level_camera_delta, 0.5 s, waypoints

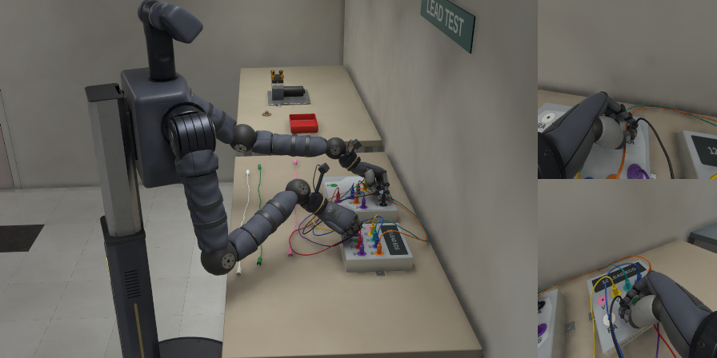R 234 934 1612, 45 76 48, 72 1 -69, 1, tips 15 35 124, 16 58 125, 7 45 64, -10 43 57, -22 41 52. L 351 936 1811, 26 76 -59, -90 -3 -43, 0, tips 15 -34 125, 23 -54 126, 7 -44 68, -10 -41 60, -21 -40 55. Base. Camera 1008, -1 43 90, 100 2 0

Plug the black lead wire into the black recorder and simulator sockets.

R500506501500500501499t502517494i503484494m500500500r500500500l500500500 L501505500500500500501t501481493i496518492m500500495r499499497l500500497
